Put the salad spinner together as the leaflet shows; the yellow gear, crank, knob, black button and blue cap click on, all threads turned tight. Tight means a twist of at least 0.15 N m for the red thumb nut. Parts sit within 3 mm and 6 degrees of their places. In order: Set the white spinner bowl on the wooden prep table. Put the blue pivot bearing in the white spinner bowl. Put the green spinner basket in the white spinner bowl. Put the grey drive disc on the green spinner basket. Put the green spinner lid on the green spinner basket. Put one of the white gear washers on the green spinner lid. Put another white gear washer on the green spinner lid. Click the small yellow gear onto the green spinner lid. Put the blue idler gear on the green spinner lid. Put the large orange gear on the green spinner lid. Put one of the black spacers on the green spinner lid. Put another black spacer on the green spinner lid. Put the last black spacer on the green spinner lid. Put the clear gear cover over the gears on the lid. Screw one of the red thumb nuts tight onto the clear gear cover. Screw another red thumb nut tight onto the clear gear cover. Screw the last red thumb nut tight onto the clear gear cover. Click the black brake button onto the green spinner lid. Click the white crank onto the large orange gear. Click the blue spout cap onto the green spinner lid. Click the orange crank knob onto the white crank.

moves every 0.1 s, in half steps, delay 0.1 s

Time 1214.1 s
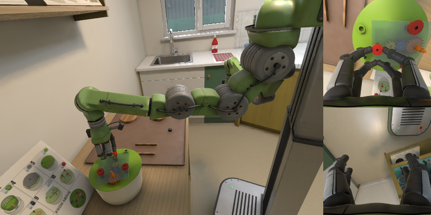C529 R606648533500600500453500412126t518426647i518574647m482574647r482426647e624611463 L432616381501600500504500400019t518518646i518483646m482495646r482506646e508565383

L509500519502618501500e507506510
L513500517499618502500e510516510
L517500514499620502500e514510508
Re500500500 L519500511500620500500e515504506
L520500507500620500500
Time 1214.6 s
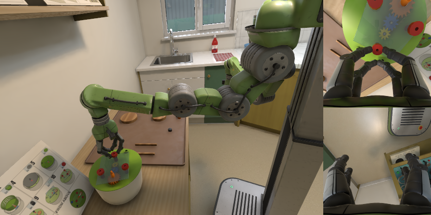C529 R606648533500600500453500412126t518426647i518574647m482574647r482426647e624611463 L434616385500600499414500449019t519518646i518483646m482495646r482506646e510565385

L520500502500620500500e516510502
L521500498500618500500e516510499
L521500495501618498500e515510496
Re500502500 L519500491501620498500e514502495
L517500487500620500500e514504495
